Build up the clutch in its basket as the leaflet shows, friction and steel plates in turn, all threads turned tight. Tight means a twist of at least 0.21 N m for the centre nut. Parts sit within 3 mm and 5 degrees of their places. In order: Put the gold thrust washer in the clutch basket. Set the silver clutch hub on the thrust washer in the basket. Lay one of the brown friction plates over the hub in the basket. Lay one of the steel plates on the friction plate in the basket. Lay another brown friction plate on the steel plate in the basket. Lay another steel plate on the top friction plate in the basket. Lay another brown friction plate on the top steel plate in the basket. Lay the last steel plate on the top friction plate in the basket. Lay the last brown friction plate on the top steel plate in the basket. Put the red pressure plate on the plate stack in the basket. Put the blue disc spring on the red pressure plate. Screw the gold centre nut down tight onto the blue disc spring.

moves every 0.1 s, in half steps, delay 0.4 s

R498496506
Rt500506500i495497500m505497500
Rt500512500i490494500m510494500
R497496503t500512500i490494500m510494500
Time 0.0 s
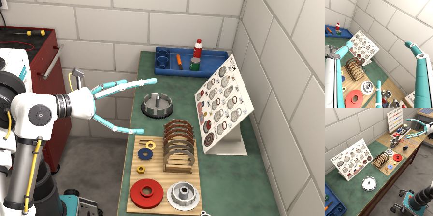C540 R492635417584522549551496414175t500404700i583548700m417548700e420681320

Rt500511500i491495500m509495500
Rt500511500i490495500m510495500
Rt500511500i491495500m509495500
Rt500511500i491495500m509495500
Rt500511500i491494500m509494500
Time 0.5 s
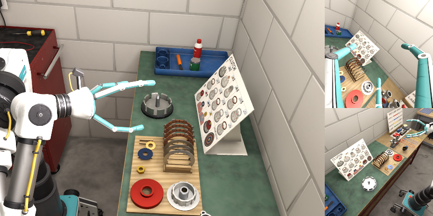C540 R492635417584522549551497414153t500417700i572541700m428541700e420681320

Rt500511500i491494500m509494500
Rt500511500i490494500m510494500
Rt500511500i490495500m510495500 B500503498
Rt500511500i490495500m510495500 B499515492
Rt500512500i490494500m510494500 B499531483
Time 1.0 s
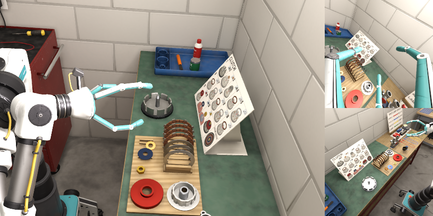C540 R492635417584522549551497414121t500434700i558534700m442534700e420681320

Rt500512500i490494500m510494500 B498545475
Rt500512500i490494500m510494500 B498552471
R497490526t500512500i489494500m511494500 B498550472
R501490517t500506500i490494500m510494500 B499540477
Rt500504500i495497500m505497500 B499524486
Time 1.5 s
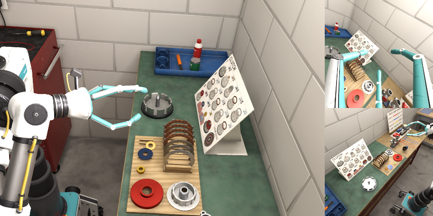C540 R490636417585522548549498413084t500453700i542525700m458525700e416680325

Rt500504499i497498499m503498499
R498504475t500501500i499499500m501499500
R496504473
R496502486t500499500
hold
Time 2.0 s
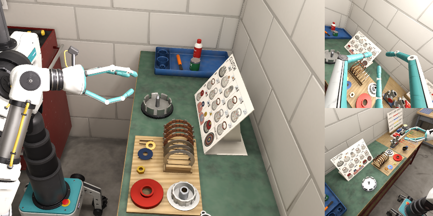C540 R484634438589522539541495409050t500469700i527516700m473516700e402680345

hold
hold
hold
hold
hold
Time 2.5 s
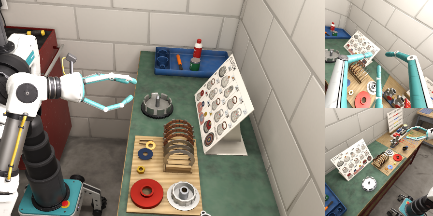C540 R484636431589522540541497409048t500470699i526515700m474515700e402683345

B500500500
R497492503e484498497
R498480506e475480492
R495464506e475466495
R495450506e484460500
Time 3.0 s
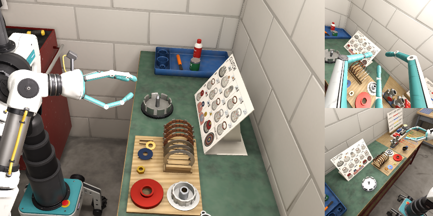C540 R484635433589522539541496409048t500470699i526515700m474515700e402681345

R498438506e490450499
R500434506e493446499
R499434504e494448500
R499440504e495458503
R499446504e496464505
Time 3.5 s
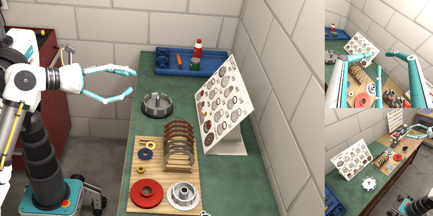C540 R484629433589522539541496409048t500470699i526515700m474515700e399673343

R500450506e498470506
R499448507e496468505
R498446506e496466505
R498446506e496464505
R498446506e496464505
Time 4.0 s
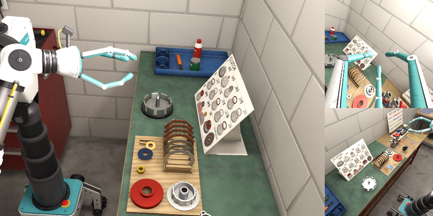C540 R484616433589522539541497409048t500470699i526515700m474515700e397659343

R500448506e498468506
R500456506e498480509
R498468506e497494510
hold
R498492506
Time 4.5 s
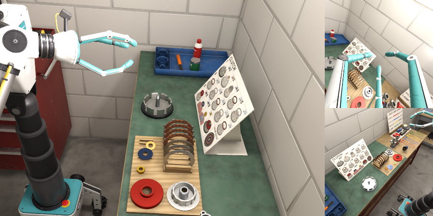C540 R484606433589522539541497409048t500470699i526515700m474515700e396647342

hold
hold
hold
hold
R496496507
R496498515503496503500
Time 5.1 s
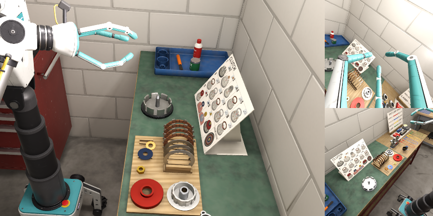C540 R484601433589522539541497409048t500470699i526515700m474515700e396642343

R492500528507490504500
R487500544512484507500e505520507
R481500557518478510500e504522508
R470498569524472515500e506524508
R463496581530466517500e509532511
R456490589537460521500e510532513
R450480594542456525500e512530513
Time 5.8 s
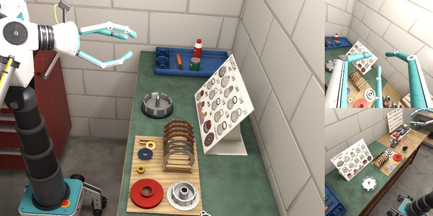C540 R483601437587522545546501411048t500470699i526515700m474515700e397643344

R443468593548452527500e513532516
R441454589552450528500e516534516
R446442580558450528500e516536519
R457430566564454530500e517536520
R479422550568460534500e517536520
